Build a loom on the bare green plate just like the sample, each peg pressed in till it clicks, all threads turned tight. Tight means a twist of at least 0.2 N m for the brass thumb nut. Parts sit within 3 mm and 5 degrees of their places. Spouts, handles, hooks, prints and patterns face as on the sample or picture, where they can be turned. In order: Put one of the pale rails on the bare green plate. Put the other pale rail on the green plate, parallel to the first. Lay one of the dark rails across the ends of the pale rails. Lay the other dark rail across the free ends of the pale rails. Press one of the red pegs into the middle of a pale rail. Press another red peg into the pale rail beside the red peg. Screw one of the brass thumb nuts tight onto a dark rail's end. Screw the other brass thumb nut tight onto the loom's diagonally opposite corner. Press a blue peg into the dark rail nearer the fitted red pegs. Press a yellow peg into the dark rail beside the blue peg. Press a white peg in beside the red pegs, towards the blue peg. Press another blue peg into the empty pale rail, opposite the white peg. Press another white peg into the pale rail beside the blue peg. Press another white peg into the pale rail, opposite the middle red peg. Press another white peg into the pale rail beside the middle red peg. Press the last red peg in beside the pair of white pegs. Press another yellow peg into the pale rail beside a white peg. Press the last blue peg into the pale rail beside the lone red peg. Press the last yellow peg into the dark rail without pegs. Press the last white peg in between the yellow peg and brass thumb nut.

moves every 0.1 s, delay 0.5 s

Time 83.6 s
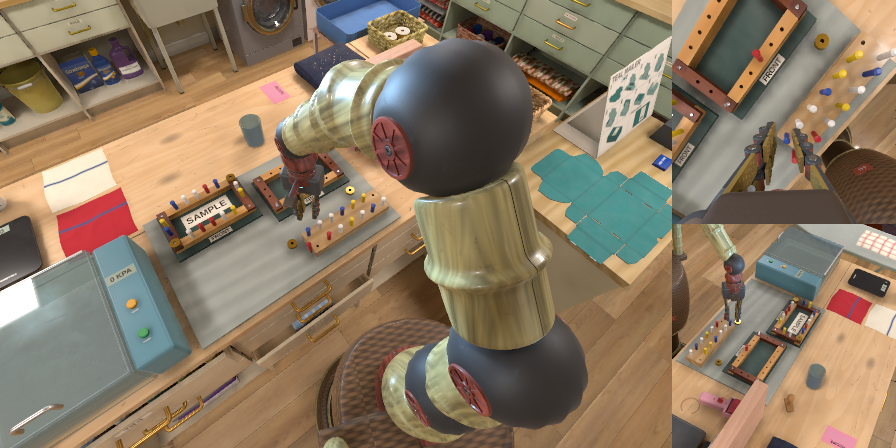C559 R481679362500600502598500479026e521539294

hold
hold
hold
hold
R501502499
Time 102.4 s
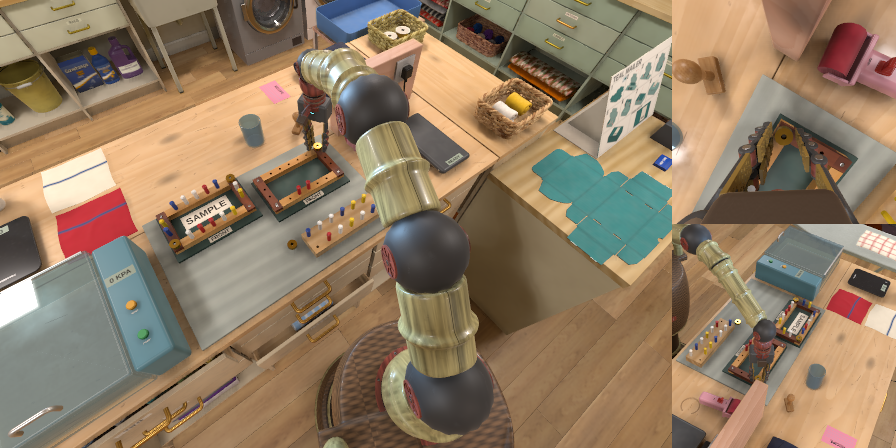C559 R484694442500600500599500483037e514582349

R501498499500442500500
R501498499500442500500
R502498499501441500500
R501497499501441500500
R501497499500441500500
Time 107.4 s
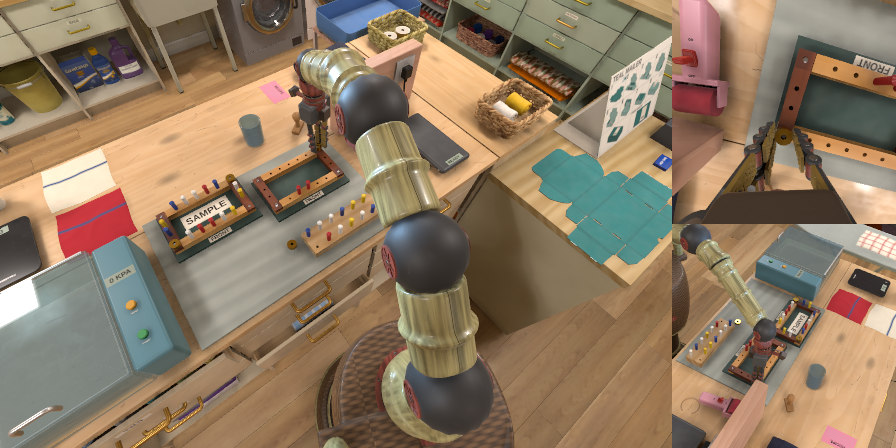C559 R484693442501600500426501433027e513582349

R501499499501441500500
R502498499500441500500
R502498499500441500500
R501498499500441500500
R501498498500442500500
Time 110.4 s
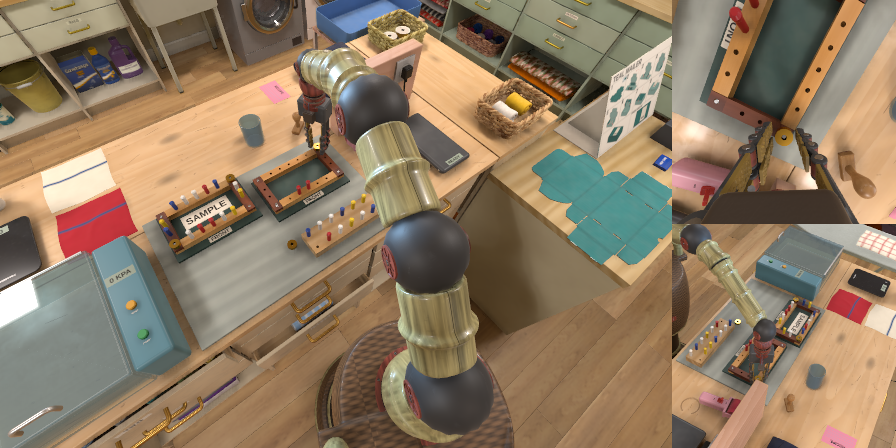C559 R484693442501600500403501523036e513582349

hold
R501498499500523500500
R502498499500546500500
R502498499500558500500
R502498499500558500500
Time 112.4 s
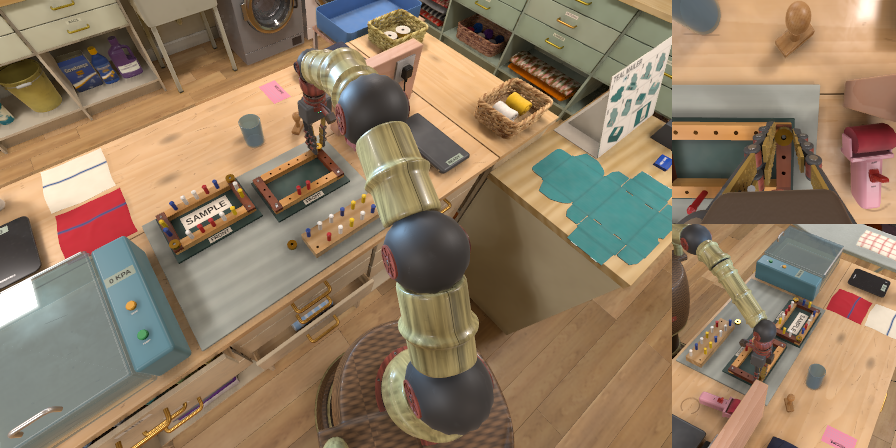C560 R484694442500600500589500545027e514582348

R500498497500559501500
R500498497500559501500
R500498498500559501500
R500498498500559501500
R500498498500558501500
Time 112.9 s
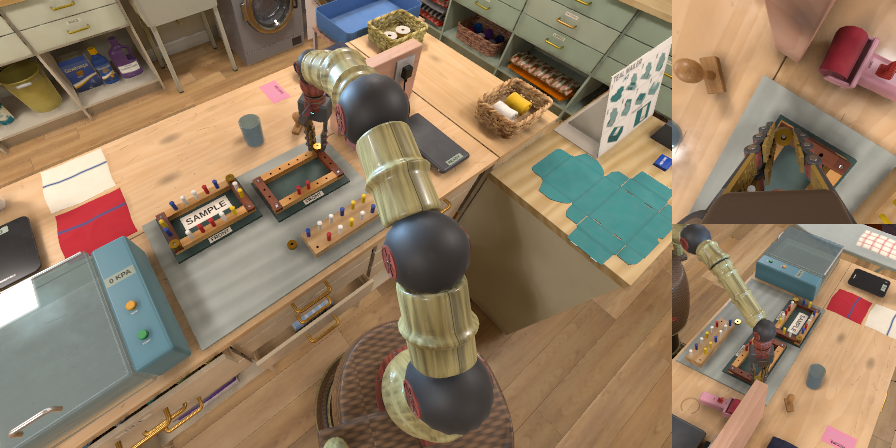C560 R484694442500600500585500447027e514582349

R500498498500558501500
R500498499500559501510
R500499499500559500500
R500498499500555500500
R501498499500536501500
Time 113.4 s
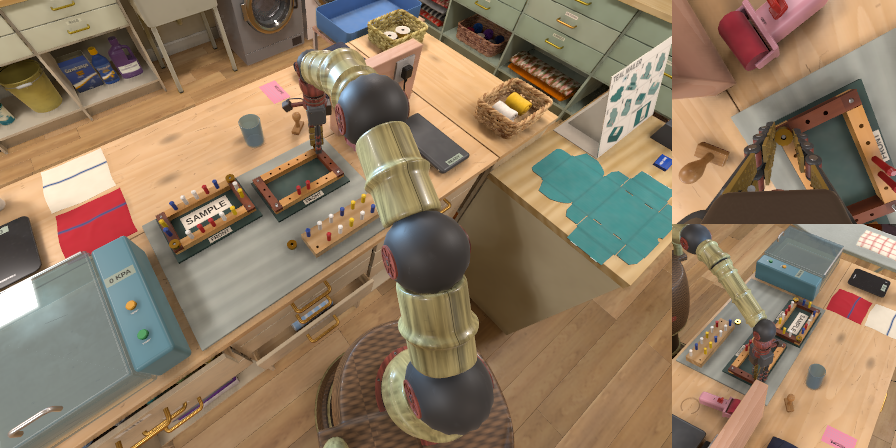C559 R484694442501600500499500400026e513582349

R502499498500511501500
R502498498500480500500
R501498499500457500500
R501498499500444500500
R501499499500442500500
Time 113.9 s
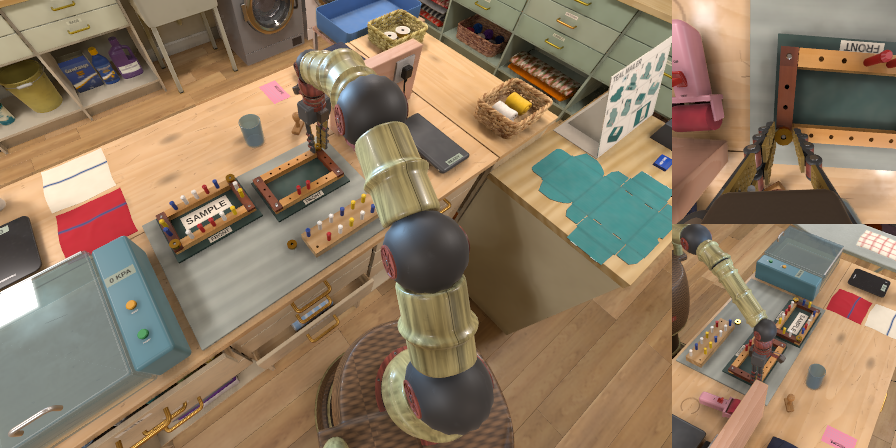C559 R483694442501600500416501446032e513582349

R501498499500442500500
R501498499500442500500
R502498499500441500500
R502498499500442500500
R501498499500442501500
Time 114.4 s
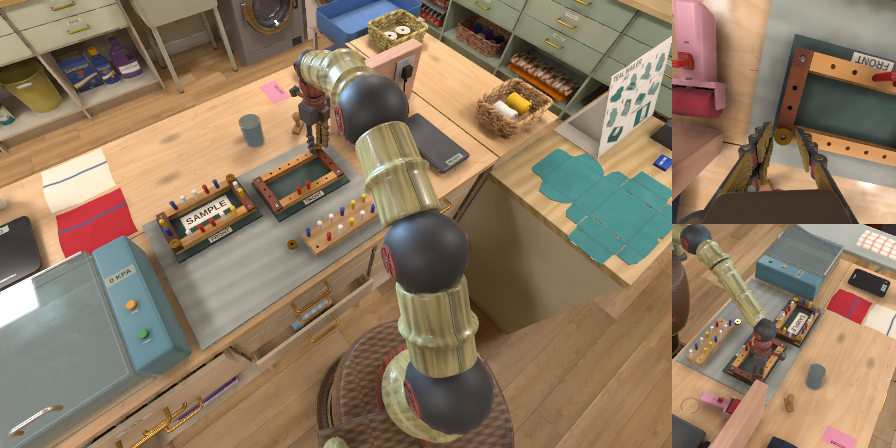C559 R484694442501600500456500410037e513582349

R501498499500442501500
R501498499501442500500
R502498499501442500500
R501498498500442500500
R501498499500442500500
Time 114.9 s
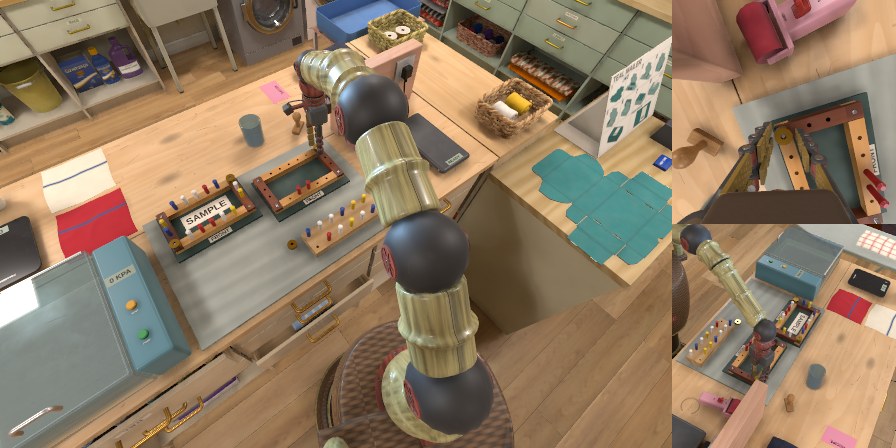C559 R484694442500600500553500415037e513582349

R501498499500441500500
R502498499500441500481
R502498499500442500500
R501498499501446500500
R501498499501465500500
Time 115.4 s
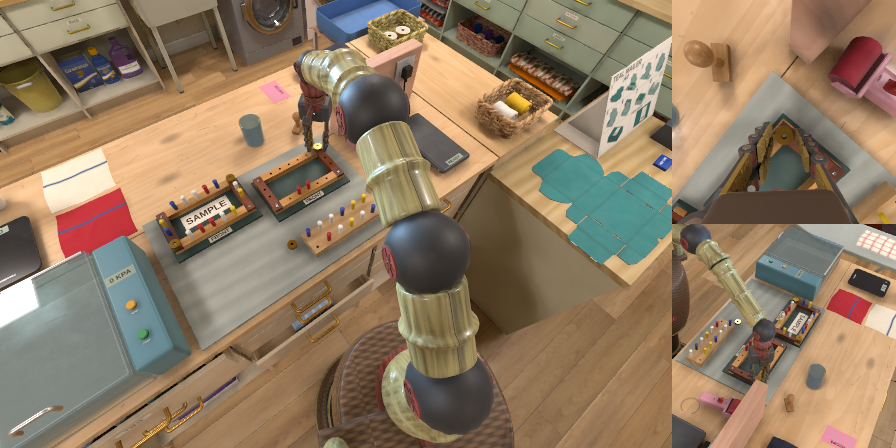C559 R484694442500600500600500501037e514582349

R501498499500485500500
hold
hold
hold
hold
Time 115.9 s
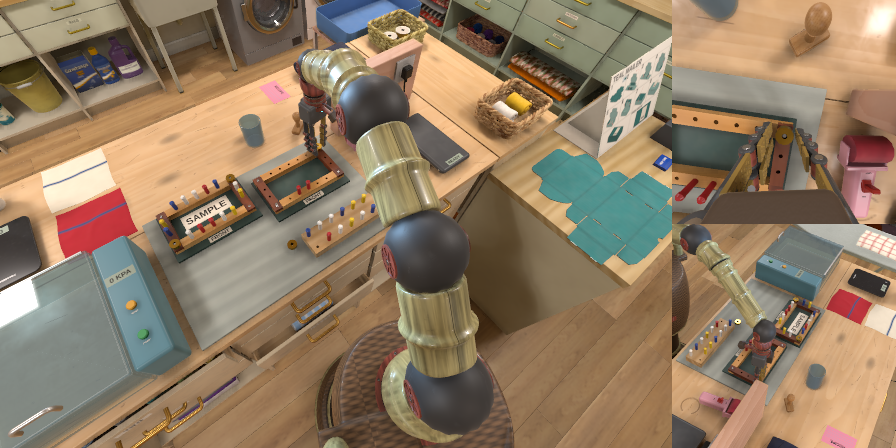C559 R484694442500600500555500583034e514582349

R500498498500523500500
R500498498500546500500
R500498498500559500500
R500498498500560501500
R500498498500560501500
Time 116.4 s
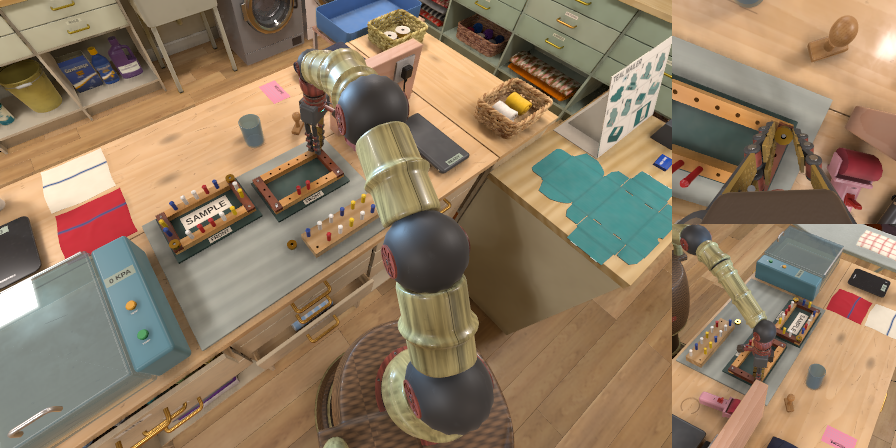C560 R484694442500600500550500587027e513582349

R500498498500560500500
R501498498500560500500
R501498499500560501500
R501498499500560501500
R501498499500559500500
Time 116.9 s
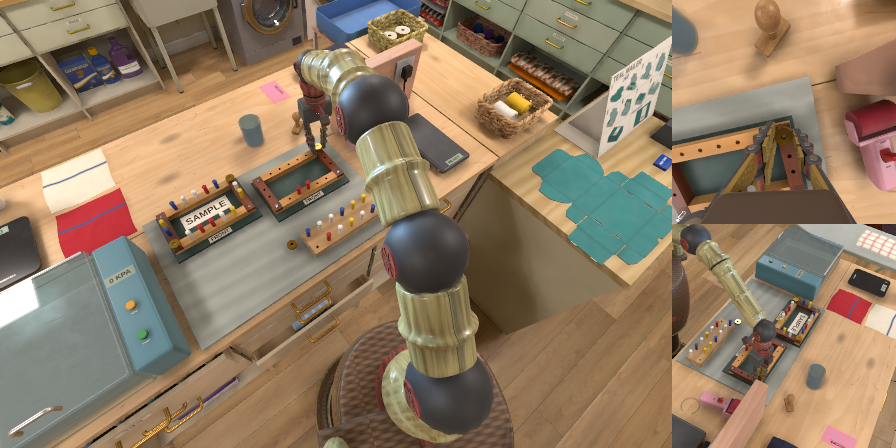C560 R484694442500600500597500524026e513582349

R501498499500553500500
R501498499500548500500
R501498499500545500500
R501498498500542500500
R501498498500528501500
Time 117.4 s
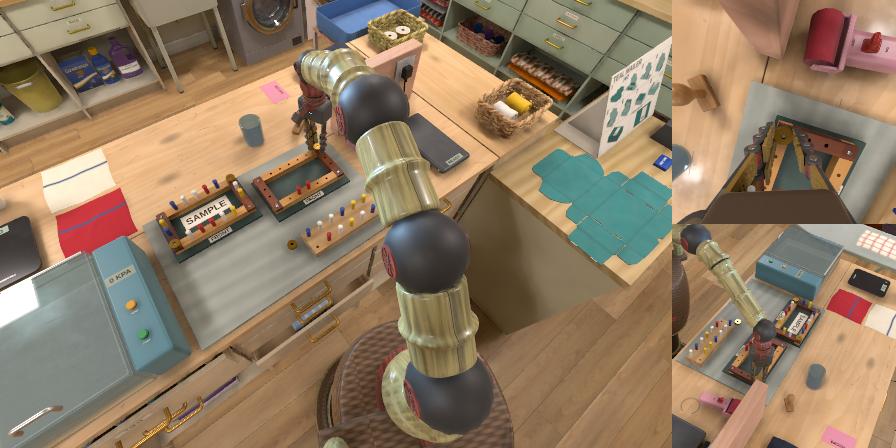C559 R484694442500600500570500428026e513582349

hold
hold
hold
R501498499500501500513
hold
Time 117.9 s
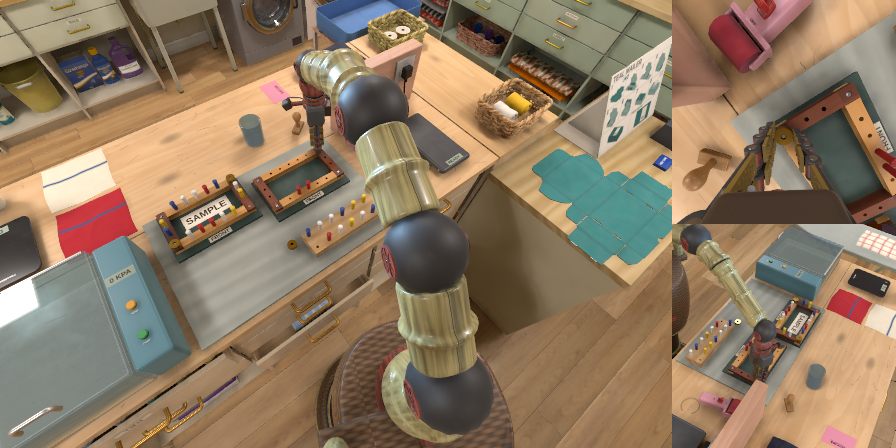C559 R484694442501600500498500400026e513582349

hold
hold
hold
hold
hold
hold
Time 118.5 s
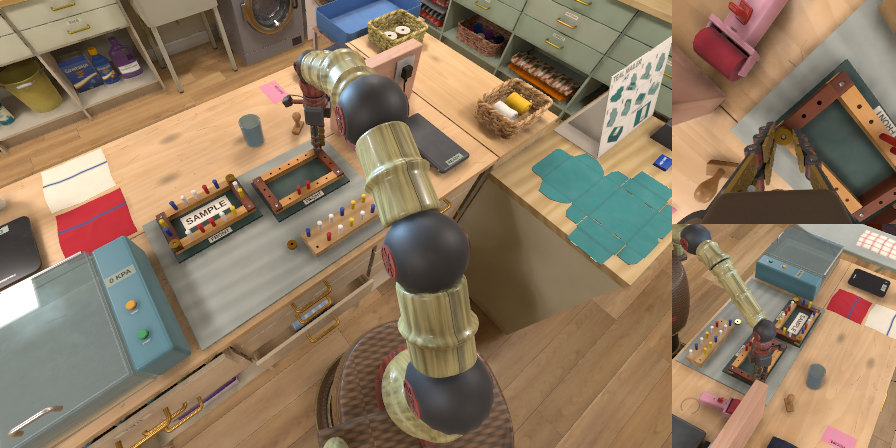C559 R484694442500600500494500400026e513582349

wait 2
R501492499501495500500
R501485498501488500500
R500474494500478500500
R500470488500470500503
R497475475500463500500
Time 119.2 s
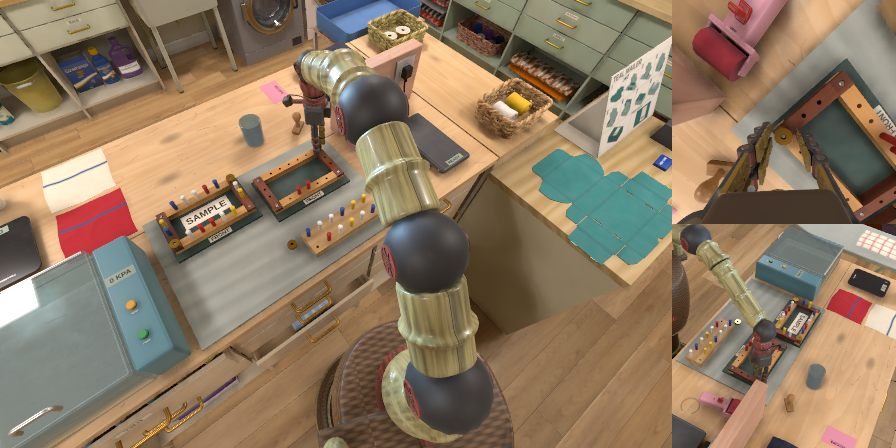C559 R484694442500600500493500400039e513582349

R494486461500459500500
R491495450500455500500
R491497447500453500503
R491499446499451500500
R492499446499450499500
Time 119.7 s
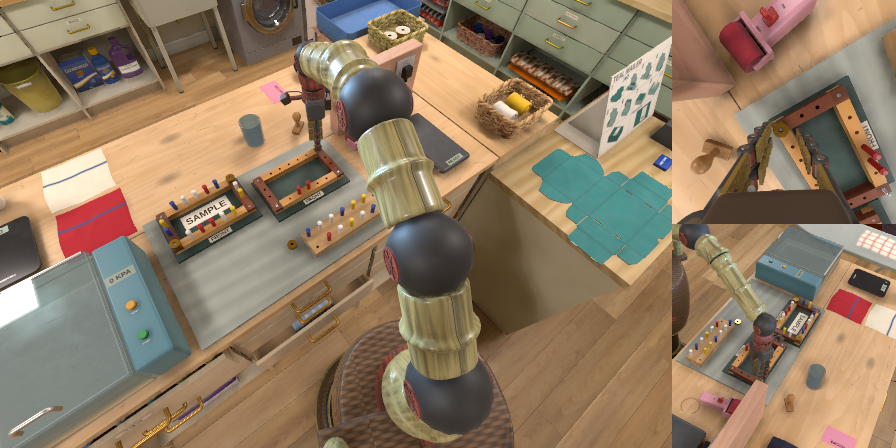C560 R483685439500600501527501404039e514574343

R492499446499450499500
R492498446500451500500
R491498446499451500500
R491498446499451500500
R491499446499451500500
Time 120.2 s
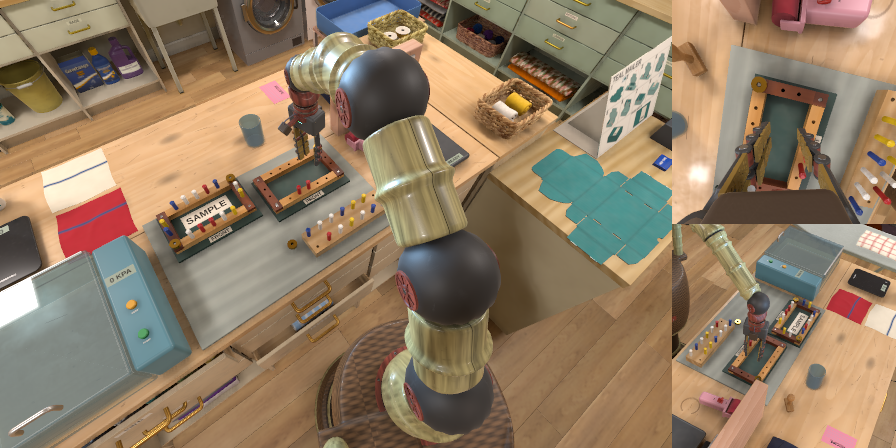C559 R478683415500600501588501453042e514559328

R491499446499450500500
R491498446499450500500
R491499446499451500500
R492502449499453500500
R493508455499458500500
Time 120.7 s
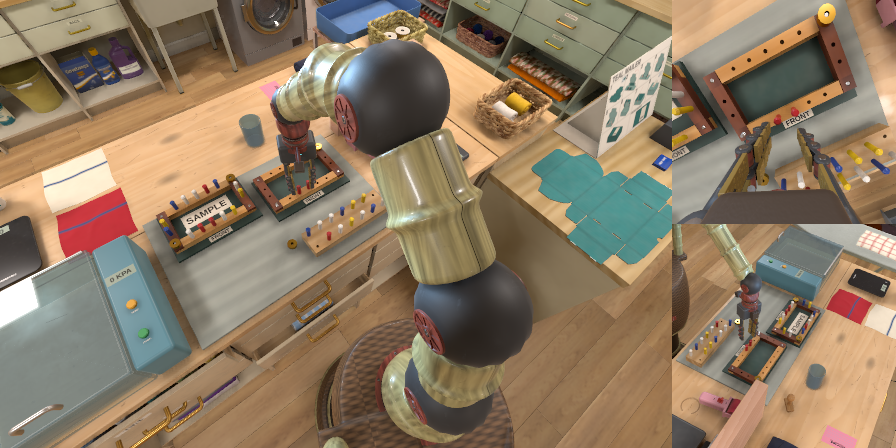C559 R473683388500600501593500537042e514549312

R496520469499470500500
R498530483499483500500
R500529494499493501500
R500519499500498501500
R501508500
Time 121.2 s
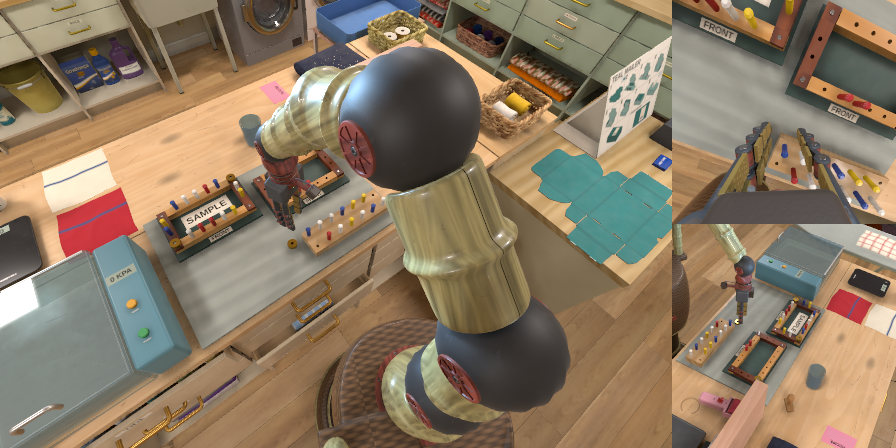C559 R469684362500600500533500594042e514543298

R502501498
hold
hold
hold
R501503500
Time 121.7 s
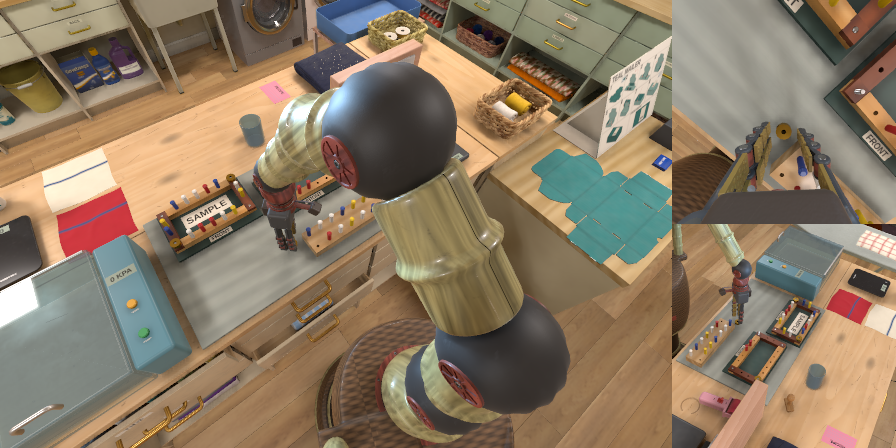C559 R468696355500600499511501599042e510547301

R501508500500500500476
R502511499
R502510499
hold
R501501499
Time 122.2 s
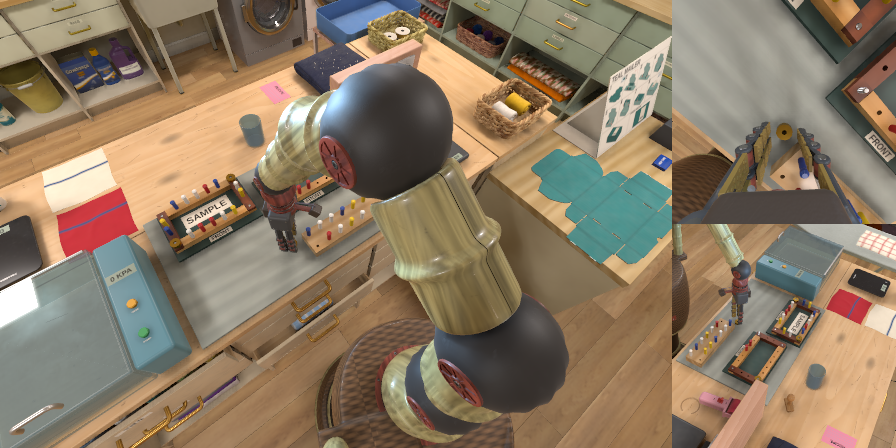C559 R468696356500600500511500599042e510547302

hold
hold
R501492499500496500500
R501485499500492500500
R500473501500487500500
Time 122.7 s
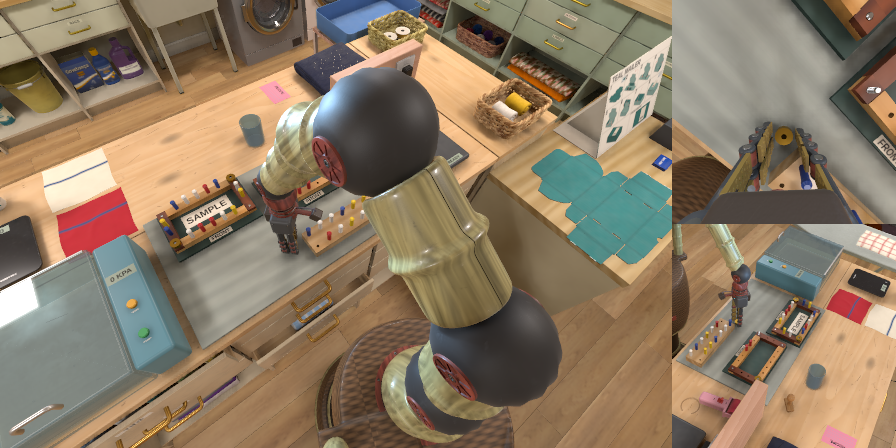C559 R468701355500600499511501599028e509549304

R499466504500482500500
R494469517500479500500
R489481530500477500500
R482492543500474500500
R479497549501472500500
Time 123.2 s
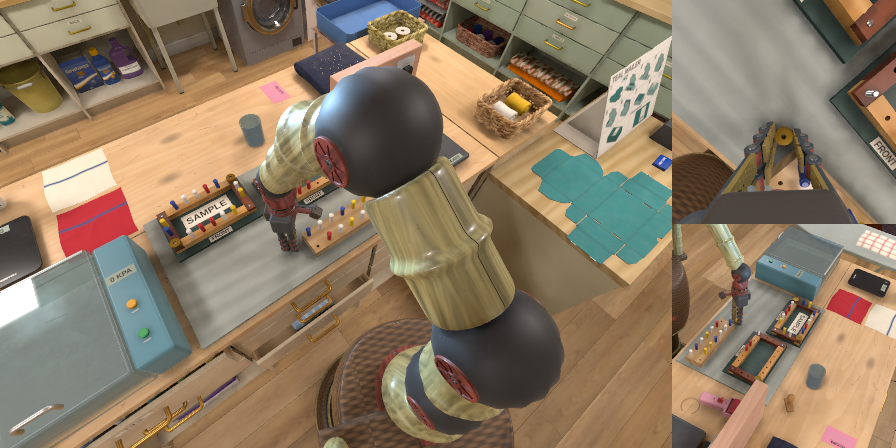C559 R468698355500600500504500600026e510547301

R480498548501472500500
R484499542501475501500
R489500529501483501500
R494501517501490501500
R498500507
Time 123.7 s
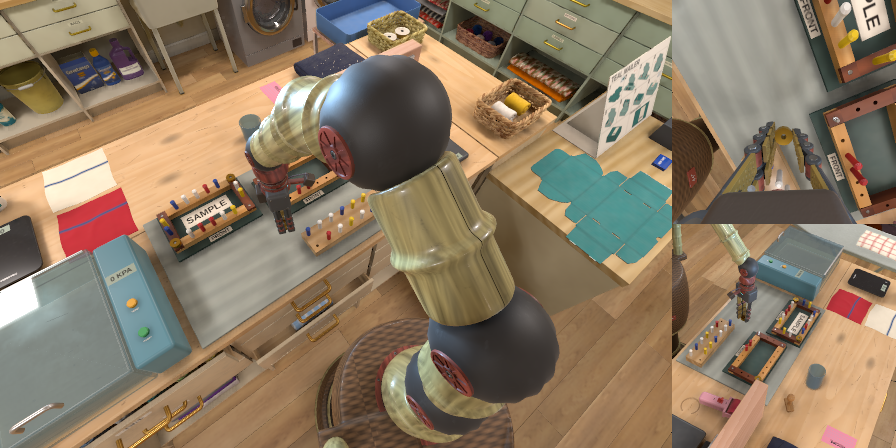C559 R462688369500600499464501593026e507549308

hold
hold
hold
hold
R500499499
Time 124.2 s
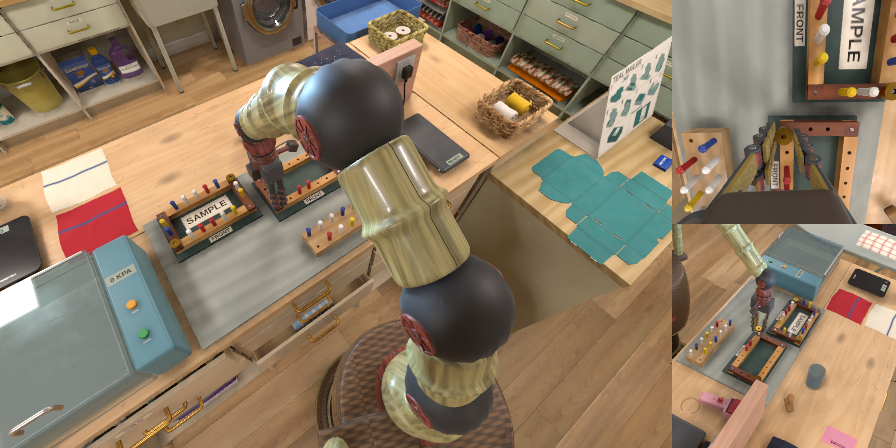C559 R455689385500600499436501577026e503556316

R500500499
R501502499
R501503499
R501504499501500500500
R501504499
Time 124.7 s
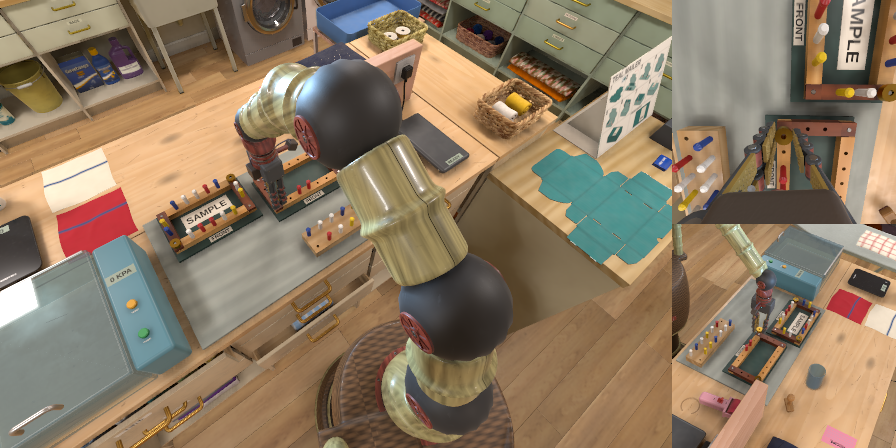C559 R455689385500600500436500577026e503556316

R501504499
R501503500
R501501500
hold
hold
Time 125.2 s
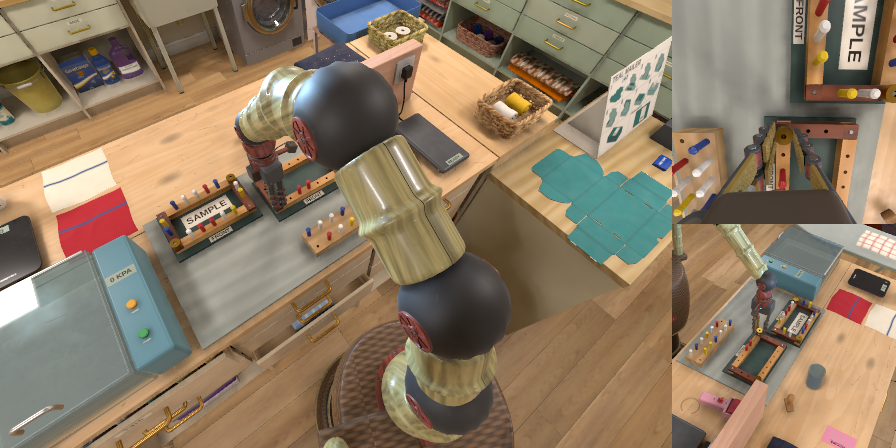C559 R455692385500600500436500577026e502557317

R501500499500523500490
R501500499500546500500
R501500499500559501500
R501500499500560501500
R501500499500560500500
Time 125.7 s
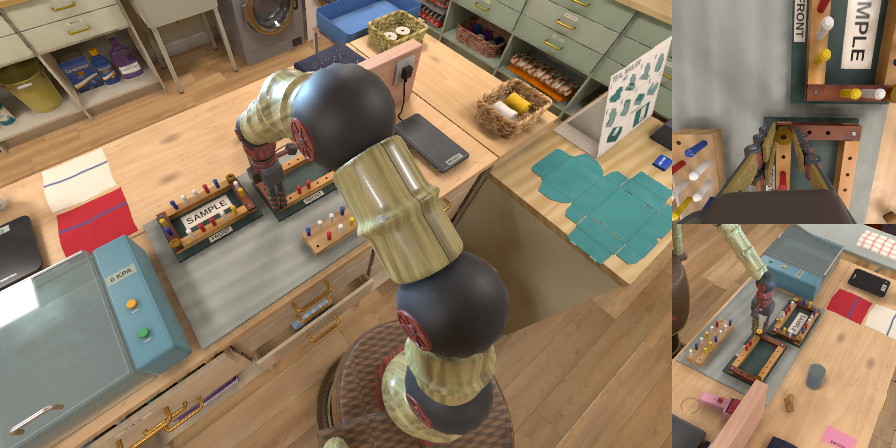C559 R455693386501600500436500577026e502557318

R501500499500560500500
R501500499500560501500
R501500499500560501500
R501500499500561501500
R501500499500561501500
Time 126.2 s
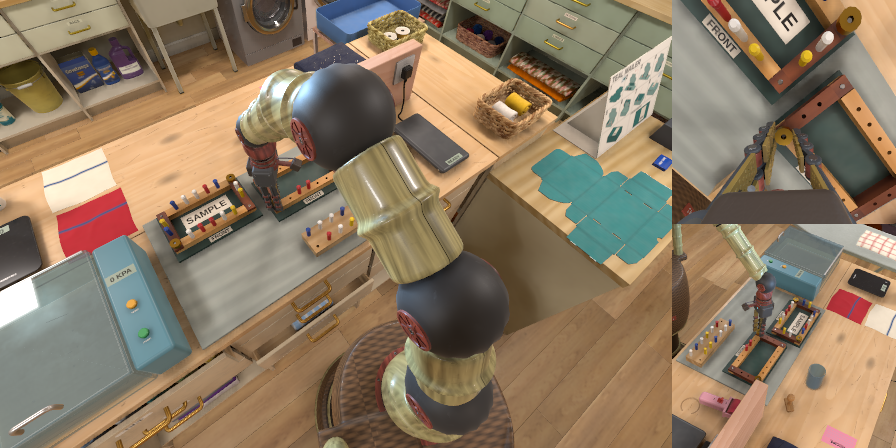C559 R455693386501600500523500597026e502558318

R500500499500560501500
R500500499500560501500
R500500499500560501500
R500500499500561501500
R500500499500560501500
